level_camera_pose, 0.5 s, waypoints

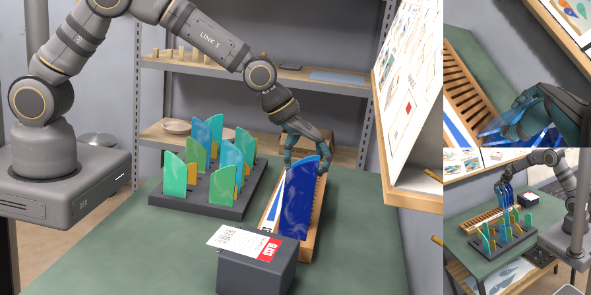R 196 349 895, 2 100 -1, 99 -2 -11, 40, tips 13 10 105, 17 54 104, 3 73 106. Base. Camera 498, 3 34 94, 100 -8 0
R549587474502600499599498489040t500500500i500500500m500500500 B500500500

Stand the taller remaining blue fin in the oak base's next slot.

R549590474502600499599498489025t499514498m501486498
